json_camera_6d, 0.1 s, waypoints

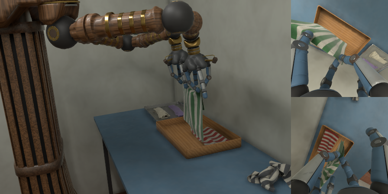R 272 -41 1480, 22 93 29, -98 21 5, 0, tips 0 -10 179, 116 0 177, -1 9 179, -116 0 177. L 211 -92 1688, 21 93 29, -98 21 4, 0, tips 0 10 179, 115 0 177, 0 -10 179, -124 0 174. Base. Camera 725, -8 -96 -26
{"right": {"position": [0.272, -0.041, 1.480], "rotation": [0.018, 0.294, -0.956, -0.976, 0.211, 0.047], "gripper": 0.000, "thumb": [0.000, -0.010, 0.179], "index": [0.116, 0.000, 0.177], "middle": [-0.001, 0.009, 0.179], "ring": [-0.116, 0.000, 0.177]}, "left": {"position": [0.211, -0.092, 1.688], "rotation": [0.022, 0.295, -0.955, -0.977, 0.207, 0.042], "gripper": 0.000, "thumb": [0.000, 0.010, 0.179], "index": [0.115, 0.000, 0.177], "middle": [0.000, -0.010, 0.179], "ring": [-0.124, 0.000, 0.174]}, "base": [0.000, 0.000, 0.000]}

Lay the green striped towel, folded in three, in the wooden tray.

{"right": {"position": [0.272, -0.041, 1.480], "rotation": [0.018, 0.296, -0.955, -0.976, 0.210, 0.047], "gripper": 0.000, "thumb": [0.000, 0.010, 0.165], "index": [0.115, 0.000, 0.177], "middle": [0.000, -0.021, 0.157], "ring": [-0.116, 0.000, 0.177]}, "left": {"position": [0.211, -0.093, 1.688], "rotation": [0.022, 0.297, -0.955, -0.978, 0.207, 0.042], "gripper": 0.001, "thumb": [0.000, -0.012, 0.165], "index": [0.115, 0.000, 0.177], "middle": [0.000, 0.021, 0.157], "ring": [-0.130, 0.000, 0.170]}, "base": [0.000, 0.008, -0.001]}
